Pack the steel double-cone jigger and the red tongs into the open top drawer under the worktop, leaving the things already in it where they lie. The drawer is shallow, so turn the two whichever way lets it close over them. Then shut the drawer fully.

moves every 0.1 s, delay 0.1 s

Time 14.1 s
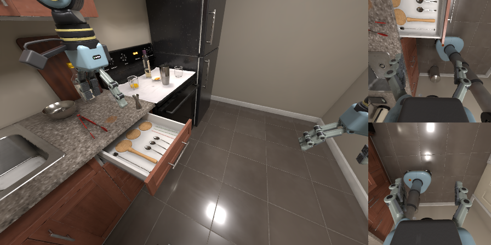C540 R603573300500600501590501455104e570543232 L446547326501600499590499455104e398429303

hold
R500501500 L500501500
R500505500e500505500 L500505500e500505500
R500510499e500511500 L500510500e499511499
R499515499e500516500 L500514499e498516499
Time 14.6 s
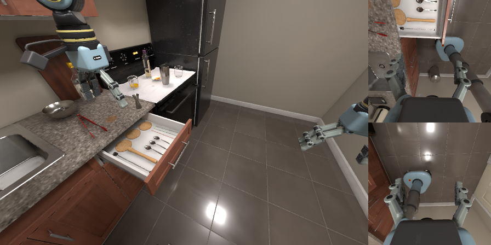C540 R603573300500600501590501455104e570542232 L446547326501600499590499455104e398429304

R500518500e500519500 L500518499e500519500
R500523500e500521500 L500523500e501522502
R500527500e499523499 L500527500e503523504
R500524500e499522499 L500524500e502522502
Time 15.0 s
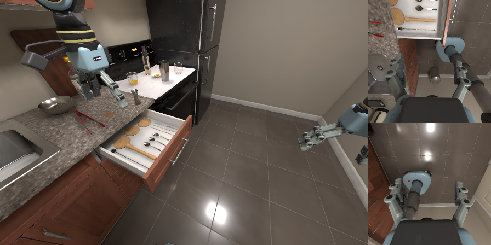C540 R603574300500600501590501455104e570543232 L446548326501600499589499455104e399430304

R500520499e500521500 L500520500e500521500
R500519499e500521500 L500519499e499521499
R500521499e500521500 L500521499e499522500
R500521500e500521500 L500521500e500522500
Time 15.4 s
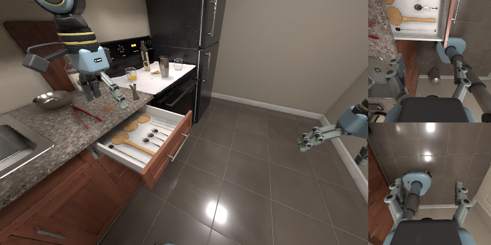C540 R603574300500600501590501455104e570543232 L446548326501600499589499455104e399430305

R500522500e500521500 L500521500e500521501
R500520500e500521500 L500520499e500521500
R499521499e500521500 L500521499e500521500
R500520500e500521500 L500520500e499521500
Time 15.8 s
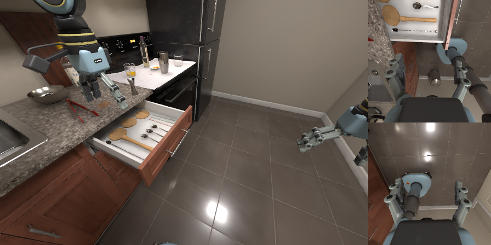C540 R603575300500600501590501455104e570542231 L446549326500600499590499455104e399429305

R500521500e500521500 L500520500e499521500
R500519500e500521500 L500519500e498521499
R500520499e500521500 L500520499e498522500
R500520500e500521500 L500520499e499522500
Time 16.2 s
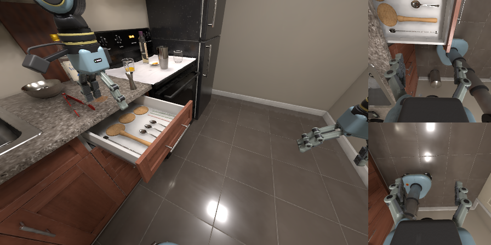C540 R603575300500600501590501455104e570543231 L446548326501600499590499455104e398430304

R500520500e500521500 L500520499e499522500
R500521500e500521500 L500520500e499522500
R500521500e500522500 L500520500e499522500
R500522499e500522500 L500520500e498523500
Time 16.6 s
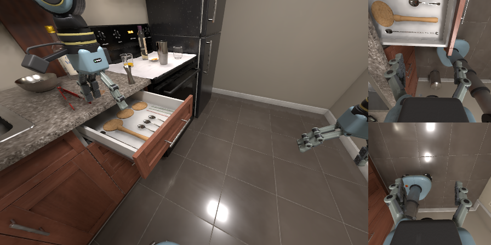C540 R603575300500600501590501455104e570543231 L445548326500600499590499455104e398431304

R500523499e500522500 L500520499e498523500
R499522499e500522500 L500519499e497522500
R499519499499500500500e500521501 L500517500e495522498
R500514499e501518502 L500512500e494519497
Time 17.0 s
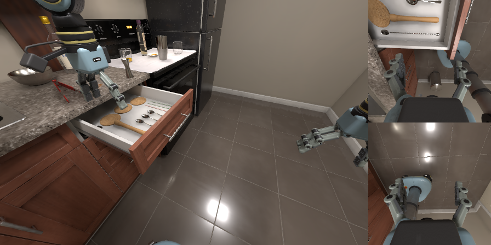C540 R603575299500600500590500455104e570544231 L445547325500600499589499455104e396431304

R500507499e501510501 L500506499e496511498
L499502499
R500500500
hold
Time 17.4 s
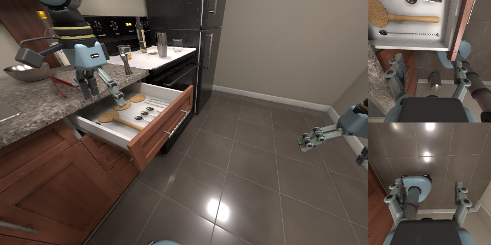C540 R603574299500600500590500455104e570543232 L445546325501600499589499455104e395431303

hold
hold
L500499501
L498497509502499500500
L494492524506497500500
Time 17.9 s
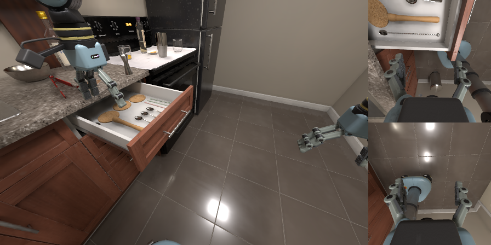C540 R603574299500600500590500455104e570543232 L445546326500600500590499455104e395431303

L487484543511495499500
L478474561516491499500
L467465574520487500500
L453457581522483501500
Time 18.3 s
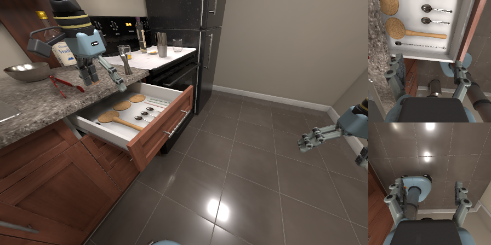C540 R603574299500600500590500455104e570543232 L438538347501598518594505465104e384436297

L437450581522479501500
L421449574522475500500
L409454561520470499500
L402466545515467498500
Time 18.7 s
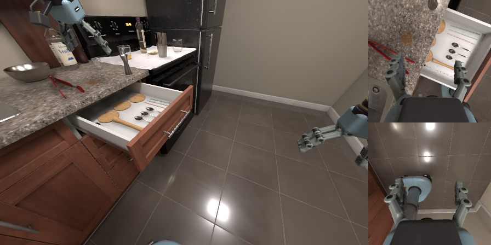C540 R603574299500600500590500455104e570543231 L410517380491589545599510500104e370454289

L403482529510466496500
L412501514505466495500e496560500
L426520501500467493500
L444533494496470492500
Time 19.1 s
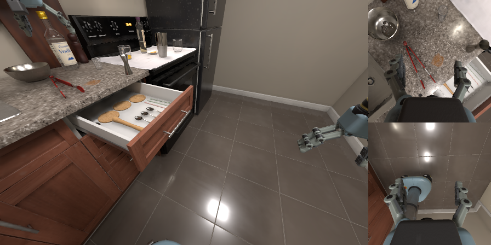C540 R603574299500600500590500455104e570543232 L372513391475585546588500547104e369477289

L464540490493475492500
L481541488491479492500
L494537489490484493500
L502531491491488494500
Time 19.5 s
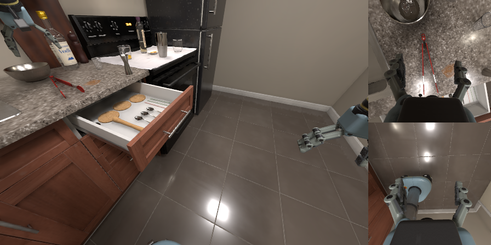C540 R603574299500600500590500455104e570543231 L358529388475593527567497574104e377493295

L505522494494492496500
L504512496496496498500
L502505497
hold
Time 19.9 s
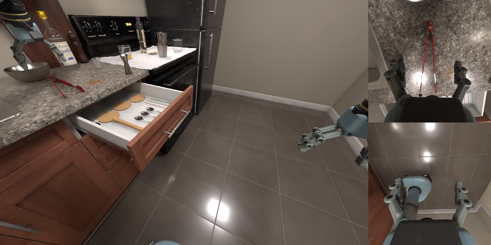C540 R603574299500600500590500455104e570543231 L360537386478596516559500580104e381497298

hold
L500499500
L500501500500500500460
L499513502500500500460
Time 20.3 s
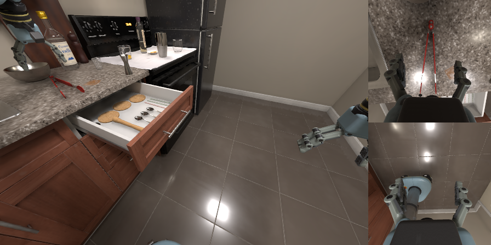C540 R603574299500600500590500455104e570543232 L360537385478596516559500580104e381497298

L497526503500499500460
L497530503500499500465
L498527502501500501500
L499521501
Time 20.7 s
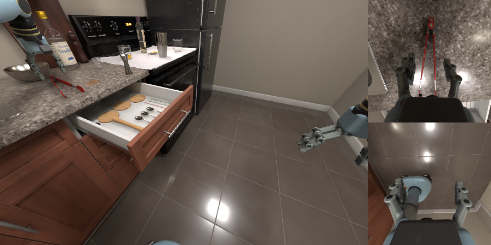C540 R603574299500600500590500455104e570543231 L359548387478596516559500581064e383500299

L499516500
L500512500500500500500
L500509500
L500505500
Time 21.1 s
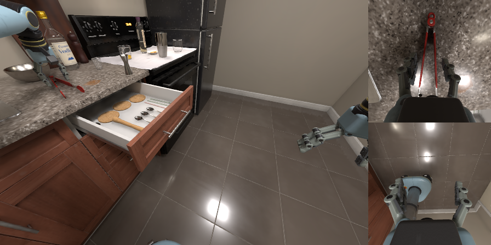C540 R603574299500600500590500455104e570543231 L358555387477596516559500581058e385504299

hold
hold
L500499499500500500460
L500499499500500500460
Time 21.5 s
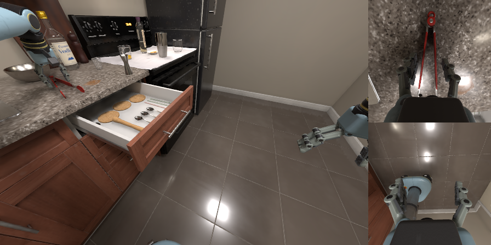C540 R603574299500600500590500455104e570543231 L358556387477596516559500581057e385504299

L500499500500500500460
L500499500500500500460
L501500500500500500464
hold
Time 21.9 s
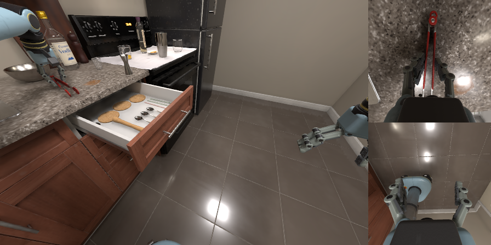C540 R603574299500600500590500455104e570543231 L358556387477596516559500581015e385504299

L500499499
hold
hold
hold
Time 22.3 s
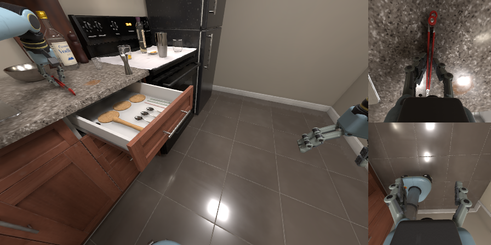C540 R603574299500600500590500455104e570543231 L358556387477596516559500581013e385504299

hold
hold
L500498499
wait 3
L501488500
L503477500
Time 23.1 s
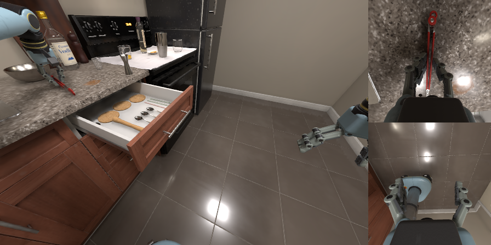C540 R603574299500600500590500455104e570543231 L358555387477596516559500581013e384503299

L511471500499504501500
L521472500497508502500
L534480502496513505500
L545489505495517507500
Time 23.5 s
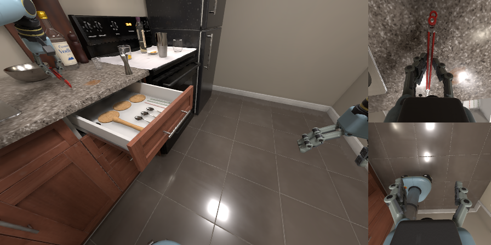C540 R603574299500600500590500455104e570543232 L365544387476596516565503576014e385502300

L550494505495519508500
L551495504496519508500
L551497502497519509500
L551499501497520509500
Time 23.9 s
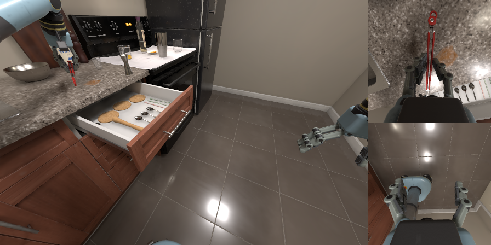C540 R603574299500600500590500456104e570543231 L386541389469593519582517555014e394511303

L551503500496520508500
L551507499496520508500
L551510497496520507500
L548510496496520507500
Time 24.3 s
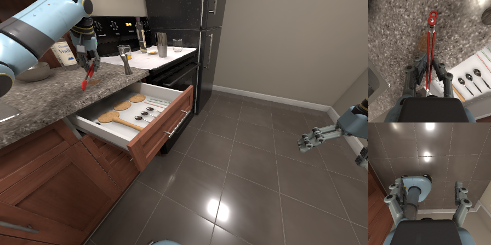C540 R603574299500600500590500455104e570543231 L408543388464590525592530527014e408522304

L538509496497516506500
L529508496498512504500
L531511496497514504500
L537515497497519506500
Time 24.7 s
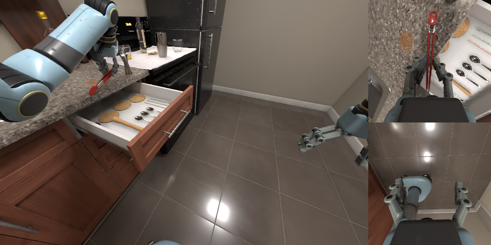C540 R603574299500600500590500455104e570543231 L423547387463588530592538504014e419530302

L538521500498522507500
L533525505499523507500
L522532512500523507500
L513537517501523506500
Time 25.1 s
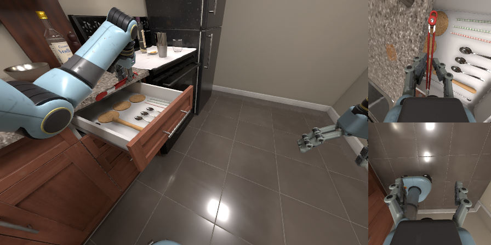C540 R603574299500600500590500455104e570543232 L438557388465585539584547473014e429537297

L503537517503520504500
L497532516504516502500
L494523511503511502500
L494514507502506501500
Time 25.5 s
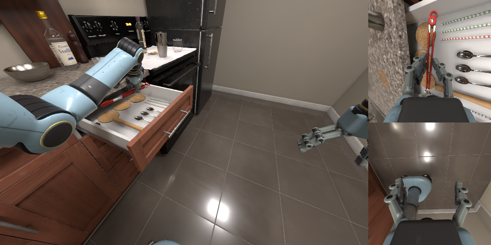C540 R603574299500600500590500455104e570543231 L440572395472581551571553454014e427540293

L496506503
hold
L499498500500500500500
hold
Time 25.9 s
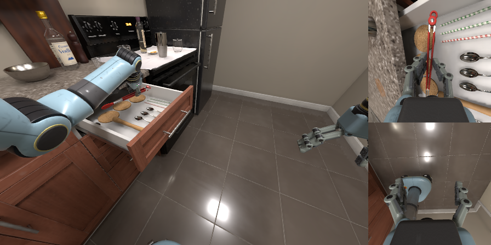C540 R603574299500600500590500455104e570543231 L439574396474581553569554452014e426540292

L499500500
L494508503501499500500
L488516506
L486519507501498500500
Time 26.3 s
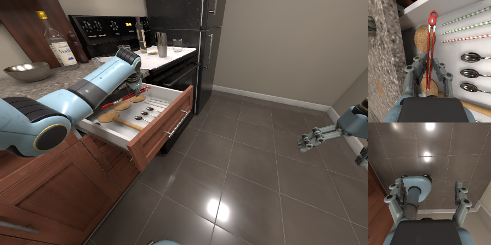C540 R603574299500600500590500455104e570543232 L437577397473580553569554453014e426540292

L487518506
L491516503501499500500
L494513501
L496510500
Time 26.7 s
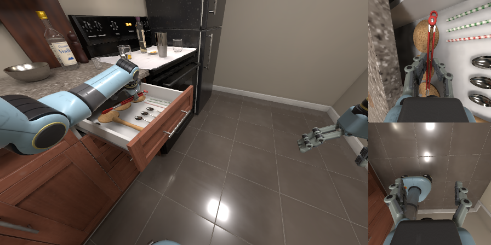C540 R603574299500600500590500455104e570543231 L432585400473580554570555455014e425540293

L497507501500500500529
L498504501
hold
hold
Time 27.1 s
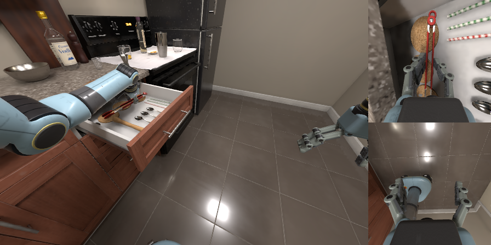C540 R603574299500600500590500455104e570543231 L431588400473580554570555455031e425539293

hold
L500500499
hold
hold
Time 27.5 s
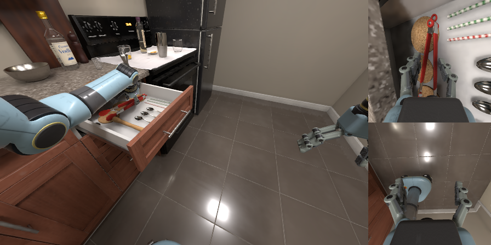C540 R603574299500600500590500455104e570543231 L431588400473580554570555455043e425539293

hold
L508492496
L516485492500500499500
L522477489500500500500
L523474489499501502535
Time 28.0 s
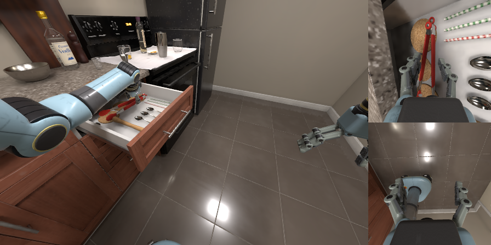C540 R603574299500600500590500455104e570543232 L435583398473580554571554455043e427541291

L517476492497505508500
L508481496495509515500
L501486500494511520500
L497489502494511521500
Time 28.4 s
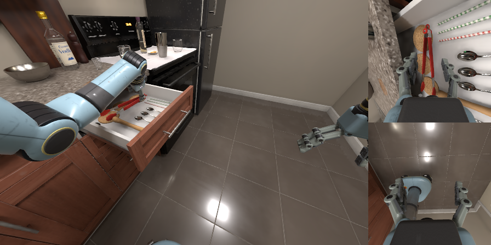C540 R603574299500600500590500455104e570543232 L441574395466578553557562446070e433542292

L496490502493511521500
L496489502492511521500
L497489501491510521500
L497488501490510520500
